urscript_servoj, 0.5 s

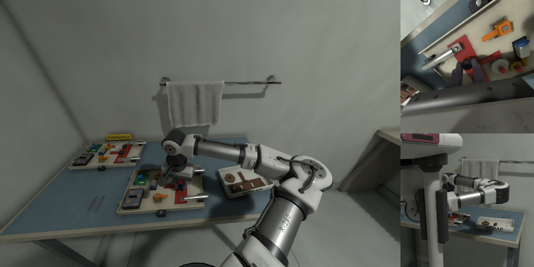R joints 57 96 -80 131 101 -94 -90, 593 54 38, 0 -1 -100, 27 96 -1, 22. Torso joints 481. Base. Camera 258 -5 519, 83 -5 -56, -6 -100 0
servoj([0.9953, 1.6768, -1.4006, 2.2796, 1.7633, -1.6365, -1.5644])
rq_move(205)
set_torso([0.481])
set_base([0.000, 0.000, 0.0000])

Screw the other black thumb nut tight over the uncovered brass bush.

servoj([1.0059, 1.7762, -1.4507, 2.2758, 1.8099, -1.5397, -0.3725])
rq_move(227)
